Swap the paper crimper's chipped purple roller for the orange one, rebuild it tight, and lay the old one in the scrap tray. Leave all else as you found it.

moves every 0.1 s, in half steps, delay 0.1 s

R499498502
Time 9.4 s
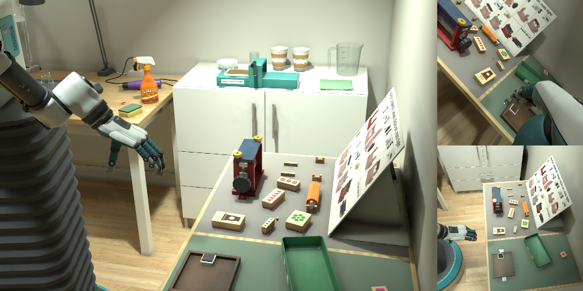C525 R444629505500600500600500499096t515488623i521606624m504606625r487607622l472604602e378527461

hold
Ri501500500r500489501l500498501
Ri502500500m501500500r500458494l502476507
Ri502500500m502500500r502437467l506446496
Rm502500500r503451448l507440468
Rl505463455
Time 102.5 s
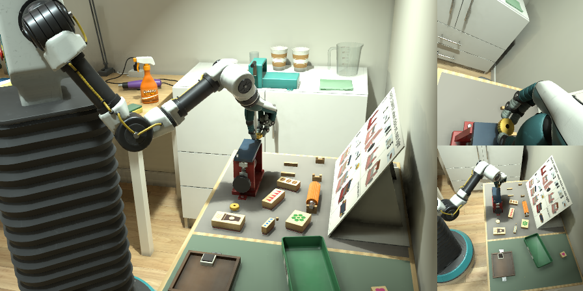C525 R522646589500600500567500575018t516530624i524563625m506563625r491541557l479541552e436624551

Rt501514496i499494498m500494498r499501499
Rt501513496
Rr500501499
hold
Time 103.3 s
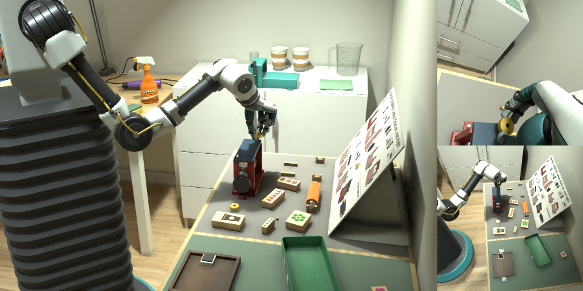C525 R522646588500600500567500575019t516531624i524564625m506564625r490542556l478542551e436624550

hold
R499480502500504500500
R500466504500510500500
R508462518500522500500
R518470533500532500500
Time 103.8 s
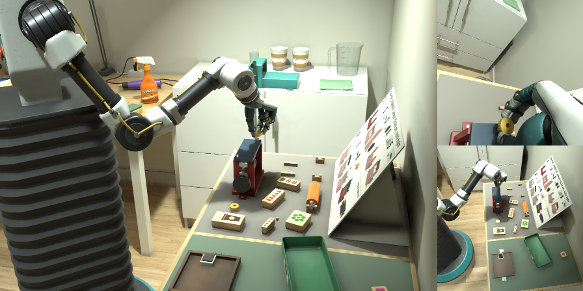C525 R523643588500600500569500573019t516531624i524564625m506564625r490542556l478542551e436624551

R528480551500538500500i498493498m500493497r500501500
R532492560500538500500t501516496i498492498m500492497
R531504558498538499500t501518494i498491497m500491496
R526514550498540499500t501519494i498490497m500490496
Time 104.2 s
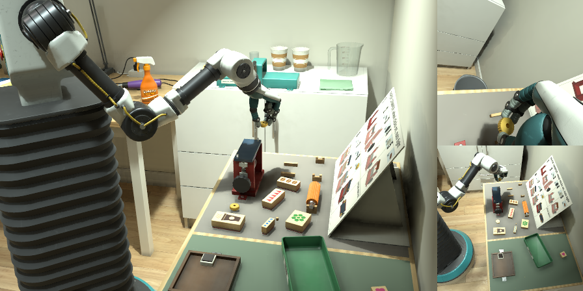C525 R528640597499600501584500554019t516531624i524564625m506564625r490543556l478542551e438621565

R519528539498540499500
R514540527499540497500
R507554516499540497500
R502562508501540498500
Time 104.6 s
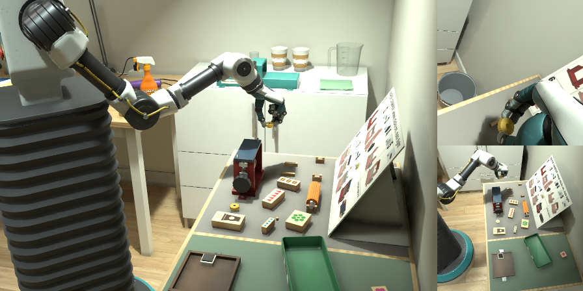C525 R533645605499600500596501529018t515531624i524564625m506564625r490543556l478542551e437618576

R498570503500540500500
R497570501500540500500t501516495i499492498m499492497
R497572501498540499500t501514496i499493498m499493497
R497568501498538499500t501512496i499494498
